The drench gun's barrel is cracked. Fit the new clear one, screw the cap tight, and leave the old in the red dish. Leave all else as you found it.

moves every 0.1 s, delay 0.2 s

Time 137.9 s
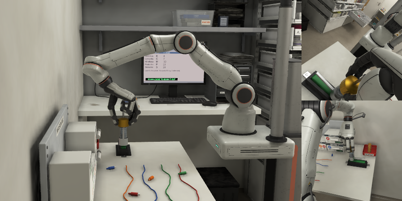C510 R468601687500600501597500522040t518537676i535597678m509599677r486561580l469559573e537510683

R501498500499512500500
R501498500500508500500
R501498500500506500500t510538487
R501498500500506500500
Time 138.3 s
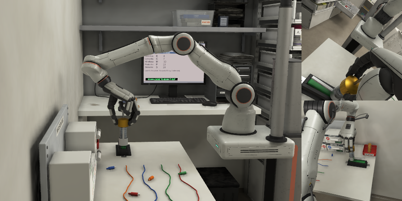C510 R468601687500600500600500505040t518537676i535597678m509599677r486561580l469559573e535512686

R501499500500500500500t513538487
hold
hold
hold
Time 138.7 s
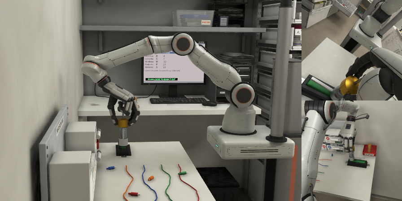C510 R468602687500600500600500504040t518537676i535597678m510599677r486561580l469559573e535512686

hold
Rt512534489i496481495m499482494
Rt506516497i498492498m499492498
Rt500499500i500501500m500500501
Rm500501500
Rt501499500i500502500m500502500
Rt501499500i500502500m500502499
Rt501497500i500503500m500503500
